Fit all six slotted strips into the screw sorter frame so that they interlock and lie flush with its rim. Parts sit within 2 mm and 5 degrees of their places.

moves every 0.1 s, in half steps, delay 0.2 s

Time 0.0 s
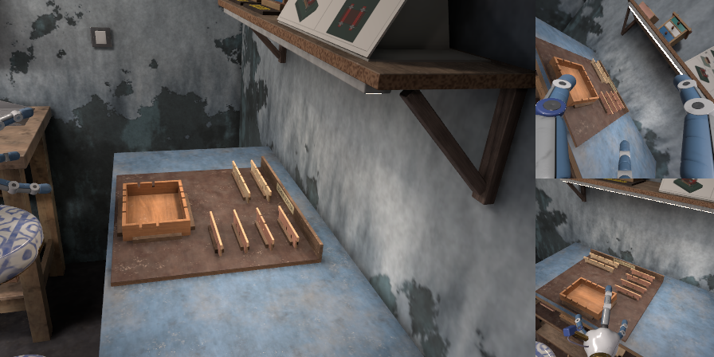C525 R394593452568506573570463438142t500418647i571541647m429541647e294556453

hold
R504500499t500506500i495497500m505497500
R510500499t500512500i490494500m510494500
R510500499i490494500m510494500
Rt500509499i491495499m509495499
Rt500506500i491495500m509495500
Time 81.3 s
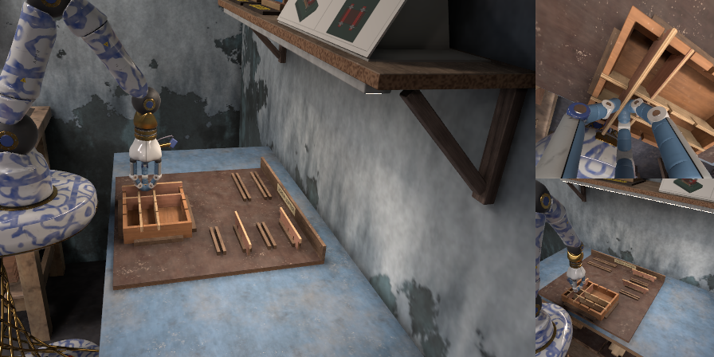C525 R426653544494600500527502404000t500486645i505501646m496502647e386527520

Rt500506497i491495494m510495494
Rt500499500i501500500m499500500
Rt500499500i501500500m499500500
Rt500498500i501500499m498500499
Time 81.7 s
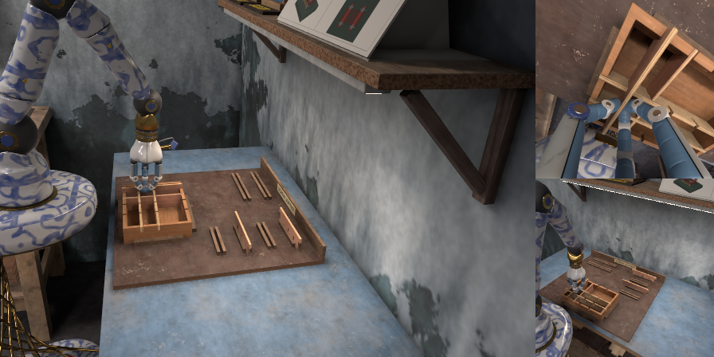C525 R426654544493600499527501404002t500485645i506502647m495502647e388528521

Rt500498500i501500499m498500499
Rt500494500i505503499m495502499
Rt500491501i510506500m488506500
Rt500493501i511507500m487507500
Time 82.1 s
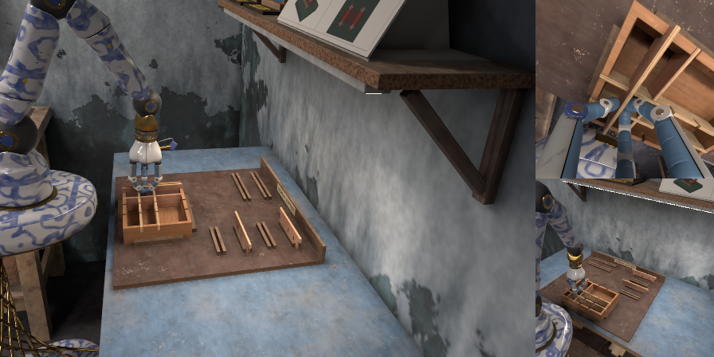C525 R425655544493600498527501404007t500483645i508504647m493504647e388528521

Rt500497501i507505500m487507500
R500498498t500501501m488507501
R500480500t500503501i503502501
R503464504502500498500t500504500m493504501
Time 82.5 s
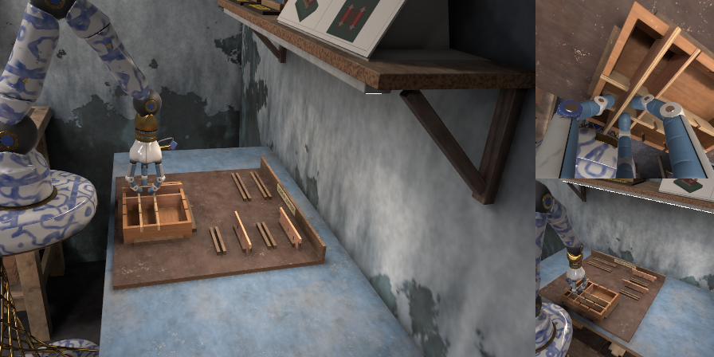C525 R425655545493600499527501404024t500475646i516509646m486508645e388528521

R505466515507498493500m501499501
R508482527512498489500i499500500m505498501
R507502523511500494500
R504514509m504498500
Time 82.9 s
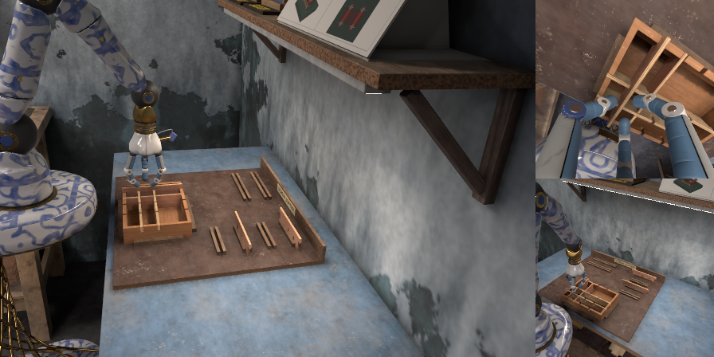C525 R426649547496600502527503404030t500479647i519511647m477513647e383526519

R502522502
R500522500
R500524500i501500500
R500522498
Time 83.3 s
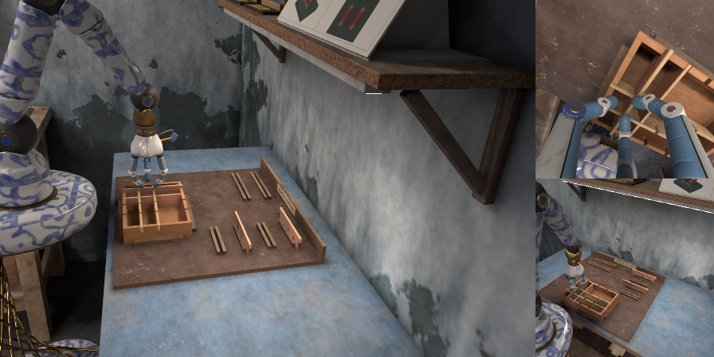C525 R427652549498600505527506404025t500479647i517511646m482511647e384526520

R500514500
hold
R500510500500500500500
Ri502502502m498502502
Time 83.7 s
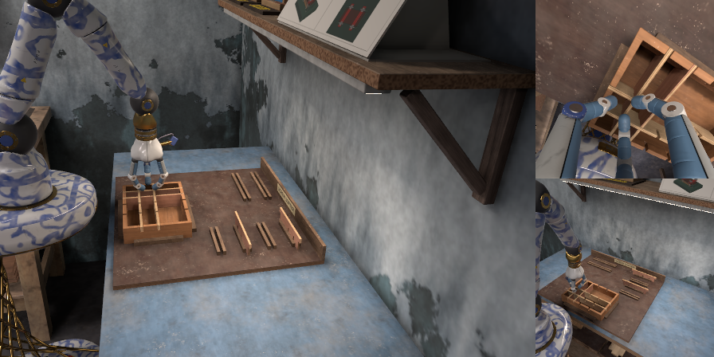C525 R427654549498600505527505404024t500479647i517510645m483509646e386527521

hold
Rm498503502
Ri502503503
Rm497504502
R500508502i503503503m497504503
R507500503502500502500
R513494503i504503503
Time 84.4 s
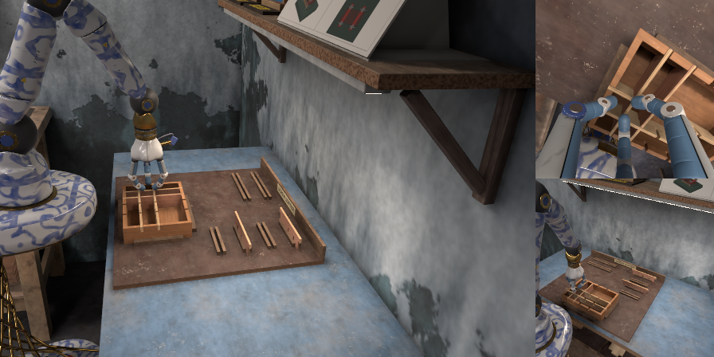C525 R427654549499600505527505404024t500479647i517510646m482509646e386527521

R513502503
R506512501m500501500
R502514500i501500500m501500499
Rm502500499
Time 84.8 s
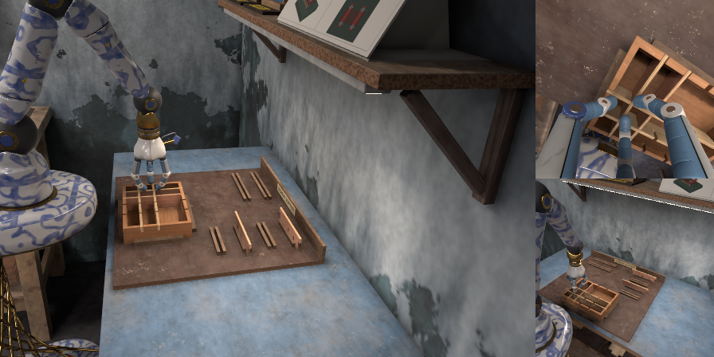C525 R429653550498600506527506404028t500479647i518512648m480512648e387527521

hold
R500510502502500500500m503500500
R500510502i502501501
Rm503500500
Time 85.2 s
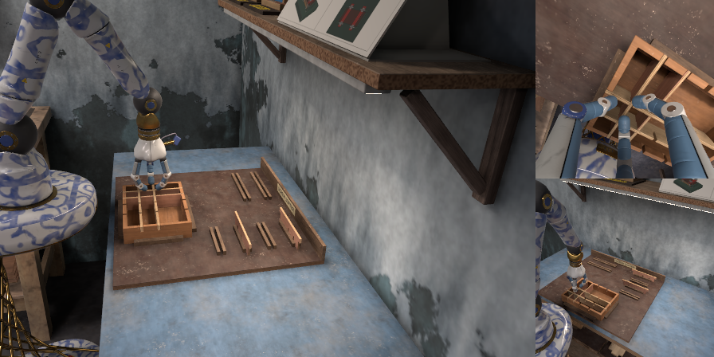C525 R429654549498600505527506404027t500479647i518510646m480511646e387528521

hold
Rm503500501
R500506502i502501502
R500484502
R508460498500498500500
R535450481500486500500i499500500m499500500
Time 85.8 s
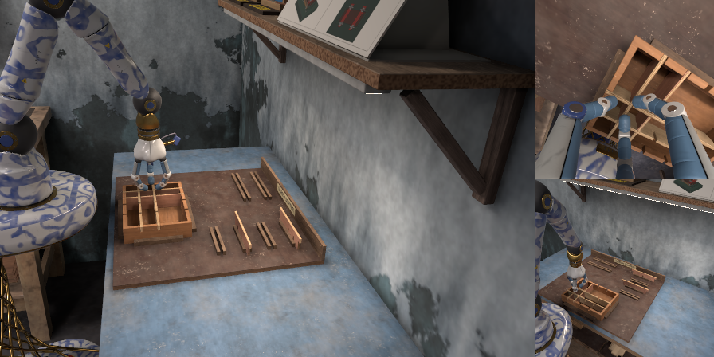C525 R429654549499600506527506404026t500479647i518511646m482510646e387527521

R564458462500472500500i498499499
R586480450500458498500
R593494444499444496500
R594500442499432496500e563524471
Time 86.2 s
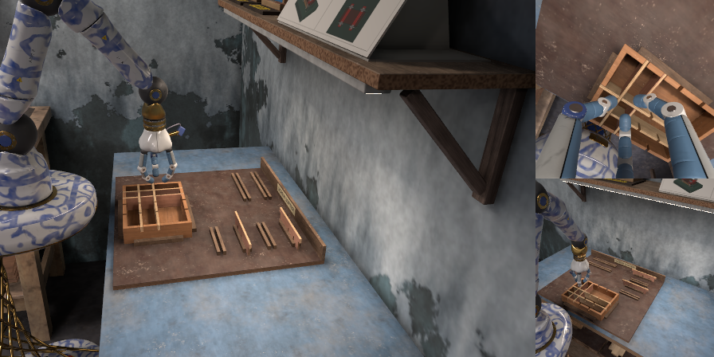C525 R436645546498600506537506407026t500479647i519511648m483511647e385526518

R593502444497428496500
R595502444497424496500
R593502446497420496500
R593502444499420496500
